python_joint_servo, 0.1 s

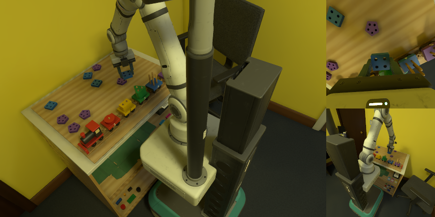R joints 11 21 118 1 40 17, 502 -85 893, 1 1 -100, -48 -88 -1, 49. Torso joints 444. Base. Camera -268 459 1620, 47 -48 -74, -77 -63 -9
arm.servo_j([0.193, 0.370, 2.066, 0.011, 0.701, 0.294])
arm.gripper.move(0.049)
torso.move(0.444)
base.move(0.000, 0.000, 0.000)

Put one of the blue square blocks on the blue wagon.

arm.servo_j([0.268, 0.293, 2.148, 0.004, 0.698, 0.051])
arm.gripper.move(0.040)
